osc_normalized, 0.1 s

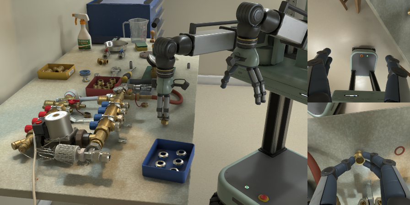R 688 -96 806, 0 0 -100, 74 67 0, 15, tips 0 -16 145, 12 16 146, -12 17 146. L 546 116 928, 0 0 -100, 0 -100 0, 126, tips 0 75 145, 12 -74 147, -12 -74 147. Camera 1353 737 1361, -54 -73 -43, -80 60 -1

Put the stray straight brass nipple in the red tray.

[0.002, -0.057, 0.113, -0.012, -0.013, -0.056, 1.00, 0.000, 0.000, 0.000, 0.000, 0.000, 0.000, 0.000, 0.000, 0.000, 0.000, 0.000, 0.000, 0.000, 0.000, 0.000, -1.00, 0.000, 0.000, 0.000, 0.000, 0.000, 0.000, 0.000, 0.000, 0.000]
